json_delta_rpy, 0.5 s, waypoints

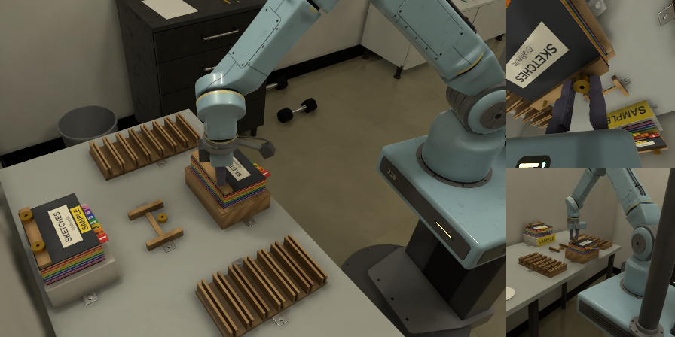R 585 -113 878, 0 0 -100, 24 97 0, 20. Base. Camera 806 508 1507, -32 -67 -67, -92 39 5

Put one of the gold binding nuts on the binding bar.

{"arm": {"position": {"x": 7.7, "y": -7.9, "z": 0.0}, "rotation": {"roll": 0.0, "pitch": -0.1, "yaw": -66.0}, "grip": 0.00}, "base": {"forward": 0.1, "left": 0.0, "turn_left": 0.0}}
